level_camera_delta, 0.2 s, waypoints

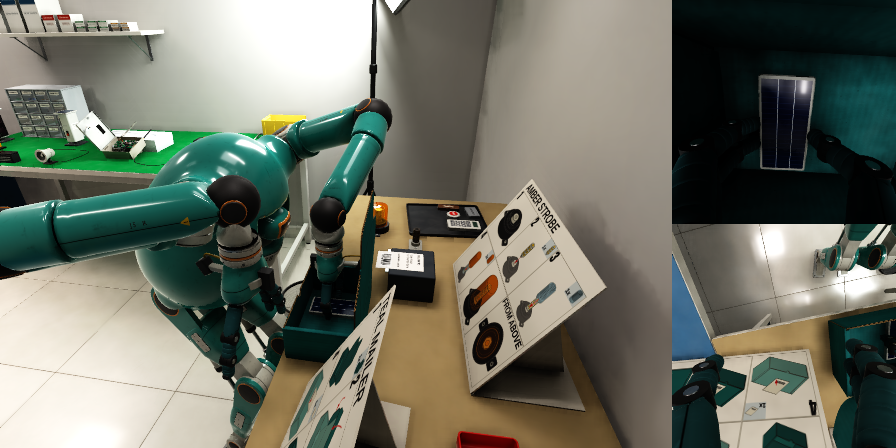R -141 450 464, 0 100 0, 33 0 94, 126, tips 0 -75 146, 12 74 147, -12 74 147. L -23 592 705, 0 100 1, -19 1 -98, 49, tips 0 34 145, 12 -33 147, -12 -33 146. Base. Camera 615, -1 48 88, 100 2 0

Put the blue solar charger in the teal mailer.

R500500500t500500500i500500500m500500500 L500503500500500500499t500501500i500499500m500499500 B500500500
